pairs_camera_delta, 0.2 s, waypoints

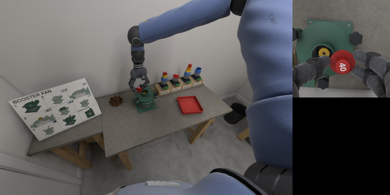R -50 -67 802, -1 69 72, -94 25 -25, 38, tips 0 -30 176, 15 30 178, -15 30 178. Base. Camera 1537, 0 -69 -73

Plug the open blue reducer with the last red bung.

position x=+56 y=-33 z=+12 rotation rx=+0.1 ry=+0.3 rz=-0.2 grip=-15 thumb thumb_x=+0 thumb_y=+10 thumb_z=-2 index index_x=+0 index_y=-8 index_z=-2 middle middle_x=+0 middle_y=-6 middle_z=-1 | base forward=+0 left=+0 turn_left=+0.0
